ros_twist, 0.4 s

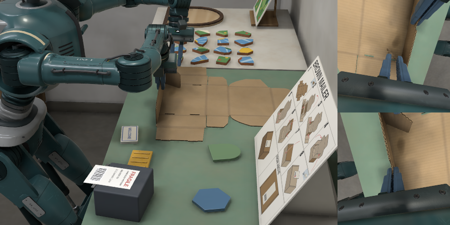R 380 103 60, 0 32 -95, 100 2 1, 3. L 419 210 96, -4 -26 -96, -100 0 4, 14. Base. Camera 564 -1488 814, -9 88 -47, 100 9 -1

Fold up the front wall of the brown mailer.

right_twist: {linear: {x: 0.000, y: 0.000, z: 0.000}, angular: {x: 0.00, y: 0.00, z: 0.00}}
right_gripper: {position: 0.000}
left_twist: {linear: {x: 0.208, y: 0.190, z: -0.014}, angular: {x: 0.35, y: -0.12, z: -0.16}}
left_gripper: {position: 0.020}
cmd_vel: {linear: {x: 0.000, y: 0.000}, angular: {z: 0.000}}
